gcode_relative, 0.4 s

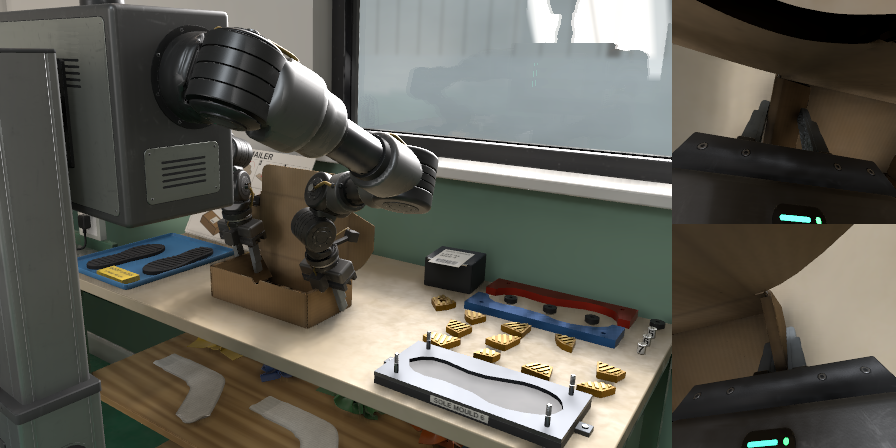R 531 -39 820, 43 3 -90, 6 -100 0, 9. L 510 226 853, 24 -1 -97, 5 -100 2, 41. Base. Camera -444 -859 1346, 73 63 -26, 65 -76 1

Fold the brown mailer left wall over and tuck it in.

T1 G91 G1 X0.0 Y0.0 Z0.0 A0.0 B0.0 C0.0 S6.5
T2 G91 G1 X5.9 Y3.8 Z-17.0 A1.2 B-10.9 C0.1 S25.6
